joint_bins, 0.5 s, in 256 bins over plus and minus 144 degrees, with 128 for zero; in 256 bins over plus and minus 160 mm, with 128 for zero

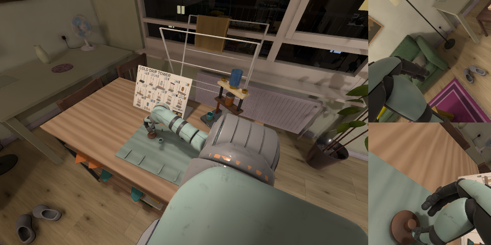R joints 6 31 13 85 46 -70 23, 448 -484 67, 0 0 -100, 96 -26 0, 28, tips 13 19 105, 20 60 105, 5 60 105. L joints 81 86 -47 106 118 -103 73, 461 319 527, 0 0 -100, -100 0 0, 81, tips 13 10 103, 18 -89 104, 3 -90 105. Torso joints 424. Base. Head -63 46. Camera 31 -72 698, 31 -62 -72, -89 -46 0

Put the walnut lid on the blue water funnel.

128 127 127 125 127 131 126 90 128 128 128 128 128 128 128 128 128 128 128 128 128 128 128 128 255 128 128 128 128 128 128 128 128 128 128 128 128 128 128 128
